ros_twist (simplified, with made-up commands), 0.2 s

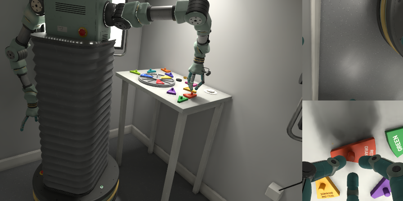R 174 -634 919, 1 0 -100, -20 98 0, 22, tips 0 -19 147, 16 10 147, -16 10 147. L 106 387 456, 0 0 -100, 0 -100 0, 142, tips 0 82 147, 71 -41 147, -71 -41 147. Base. Camera -1027 -555 1288, 92 12 -38, 18 -97 13

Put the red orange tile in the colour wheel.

right_twist: {linear: {x: 0.000, y: -0.003, z: -0.008}, angular: {x: 0.00, y: 0.00, z: 0.00}}
right_gripper: {position: 0.022}
right_thumb: {thumb_x: 0.000, thumb_y: 0.000, thumb_z: 0.000}
right_index: {index_x: 0.000, index_y: 0.000, index_z: 0.000}
right_middle: {middle_x: 0.000, middle_y: 0.000, middle_z: 0.000}
left_twist: {linear: {x: 0.000, y: 0.000, z: 0.000}, angular: {x: 0.00, y: 0.00, z: 0.00}}
left_gripper: {position: 0.142}
left_thumb: {thumb_x: 0.000, thumb_y: 0.000, thumb_z: 0.000}
left_index: {index_x: 0.000, index_y: 0.000, index_z: 0.000}
left_middle: {middle_x: 0.000, middle_y: 0.000, middle_z: 0.000}
cmd_vel: {linear: {x: 0.000, y: 0.000}, angular: {z: 0.00}}
